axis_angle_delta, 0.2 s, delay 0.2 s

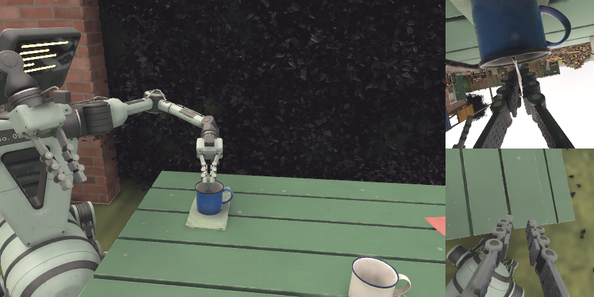R 454 32 254, 46 21 -86, 42 -91 0, 22. L 406 415 108, 72 -57 -40, 62 79 0, 6. Camera 1118 -103 553, -73 58 -36, 62 78 1

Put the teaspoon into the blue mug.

right position: 0.0 0.0 0.1
left position: 0.0 0.0 -2.3; rotation: 0.64 0.76 0.08 0.3; gripper: 0.0
